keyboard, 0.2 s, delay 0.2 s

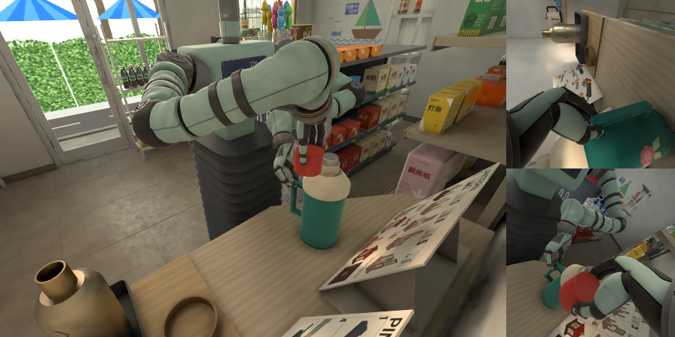R 106 233 430, -1 100 0, 51 0 86, 49, tips 12 10 105, 18 72 105, 3 72 105. L 105 400 558, 56 70 -44, 62 0 78, 12, tips 13 -24 105, 18 -49 105, 4 -49 105. Base. Camera 559, -2 53 85, 100 4 0

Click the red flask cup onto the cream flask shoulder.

R> d28 f2 w27 q1 x15 L> x12
